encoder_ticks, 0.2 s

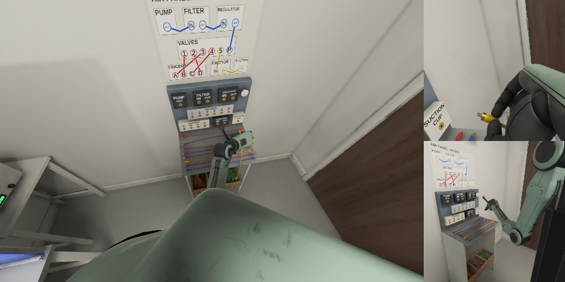R joints 78 10 107 -30 -59 87, 143 -651 973, 32 -70 -64, -85 -51 13, 0, tips 22 43 129, 25 67 131, 8 54 76, -14 52 68. Torso joints 652. Base. Head -65 52. Camera 61 -68 1625, 26 -56 -79, -91 -42 0
2939,2157,3264,1706,1378,3034,0,22,43,129,25,67,131,8,54,76,-14,52,68,652,0,0,2048,1303,2639

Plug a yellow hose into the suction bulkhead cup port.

2953,2235,3128,1740,1385,3003,0,24,58,120,28,51,121,8,53,76,-14,52,68,652,0,0,2048,1304,2639
